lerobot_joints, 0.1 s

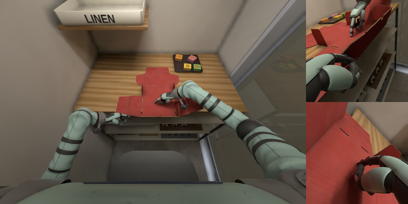R joints 39 35 -43 92 88 -66 -15, 463 -70 822, 2 9 -100, 28 95 9, 0, tips 27 66 79, 24 95 101, 5 34 53. L joints -3 26 -5 122 89 -94 22, 314 162 835, -29 -40 -87, -82 58 1, 0, tips 28 -66 79, 24 -92 102, 4 -34 54. Torso joints 275. Base. Head 0 52. Camera 110 -1 1389, 54 0 -84, 0 -100 0
{"right_j1.pos": 38.6, "right_j2.pos": 35.3, "right_j3.pos": -42.8, "right_j4.pos": 92.5, "right_j5.pos": 87.6, "right_j6.pos": -65.8, "right_j7.pos": -15.0, "right_grip.pos": 0, "right_thumb_x.pos": 27.4, "right_thumb_y.pos": 65.8, "right_thumb_z.pos": 79.3, "right_index_x.pos": 24.3, "right_index_y.pos": 95.3, "right_index_z.pos": 101.0, "right_middle_x.pos": 4.7, "right_middle_y.pos": 33.7, "right_middle_z.pos": 53.4, "left_j1.pos": -3.5, "left_j2.pos": 25.6, "left_j3.pos": -5.0, "left_j4.pos": 121.8, "left_j5.pos": 89.0, "left_j6.pos": -93.5, "left_j7.pos": 22.1, "left_grip.pos": 0, "left_thumb_x.pos": 27.9, "left_thumb_y.pos": -65.8, "left_thumb_z.pos": 78.9, "left_index_x.pos": 24.2, "left_index_y.pos": -91.8, "left_index_z.pos": 101.8, "left_middle_x.pos": 4.4, "left_middle_y.pos": -33.6, "left_middle_z.pos": 54.1, "t1.pos": 274.8, "forward.pos": 0.0, "left.pos": 0.0, "turn_left.pos": 0.0, "pan.pos": 0.0, "tilt.pos": 52.0}

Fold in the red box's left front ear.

{"right_j1.pos": 39.3, "right_j2.pos": 34.9, "right_j3.pos": -44.0, "right_j4.pos": 91.6, "right_j5.pos": 86.3, "right_j6.pos": -66.9, "right_j7.pos": -13.6, "right_grip.pos": 0, "right_thumb_x.pos": 27.7, "right_thumb_y.pos": 66.0, "right_thumb_z.pos": 79.8, "right_index_x.pos": 23.4, "right_index_y.pos": 84.8, "right_index_z.pos": 105.0, "right_middle_x.pos": 4.7, "right_middle_y.pos": 33.7, "right_middle_z.pos": 53.5, "left_j1.pos": 3.3, "left_j2.pos": 27.8, "left_j3.pos": -5.8, "left_j4.pos": 117.1, "left_j5.pos": 93.2, "left_j6.pos": -95.5, "left_j7.pos": 21.5, "left_grip.pos": 0, "left_thumb_x.pos": 28.2, "left_thumb_y.pos": -66.2, "left_thumb_z.pos": 79.7, "left_index_x.pos": 24.4, "left_index_y.pos": -91.6, "left_index_z.pos": 101.7, "left_middle_x.pos": 4.4, "left_middle_y.pos": -33.6, "left_middle_z.pos": 54.2, "t1.pos": 274.2, "forward.pos": 0.1, "left.pos": 0.0, "turn_left.pos": 0.0, "pan.pos": 0.0, "tilt.pos": 52.0}
